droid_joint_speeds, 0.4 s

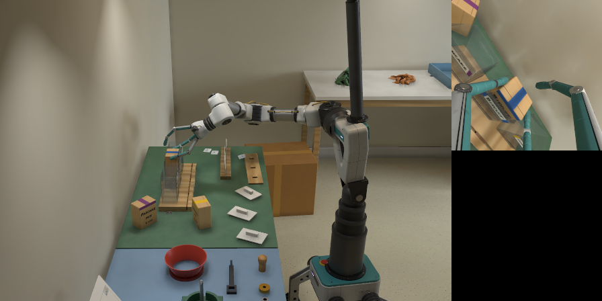R joints 85 37 -55 96 -147 84 -69, 817 -175 199, 82 -12 -56, 15 -90 42, 74, tips 0 -51 199, 24 15 197, -44 26 199. Torso joints 240. Base. Camera 860 1881 1156, -13 -89 -43, -99 14 0

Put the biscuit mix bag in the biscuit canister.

[-0.04, 0.00, -0.01, 0.01, -0.03, -0.02, 0.02, 0.66, 0.000, 0.000, 0.000, 0.000, 0.000, 0.000, 0.000, 0.000, 0.000, 0.000, 0.000, 0.000, 0.000]
